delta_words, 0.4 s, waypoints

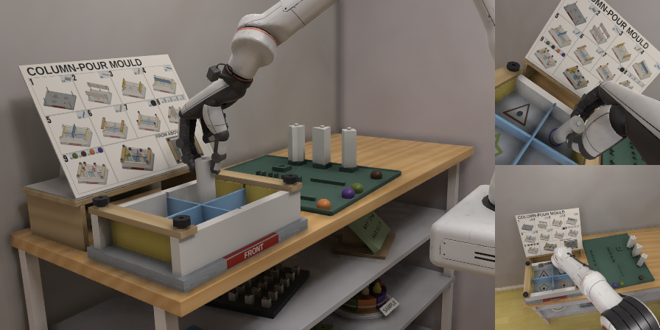R -101 276 1180, 0 100 0, -78 0 62, 31, tips 22 40 176, 33 94 178, 9 91 177, -15 61 80, -31 60 72. Base. Camera 426, -1 23 97, 100 4 0

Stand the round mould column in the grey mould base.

R down 6 away 1 tipaway 0 close 14t502521494i498489497m499490496r500500500l501499501 B500500500
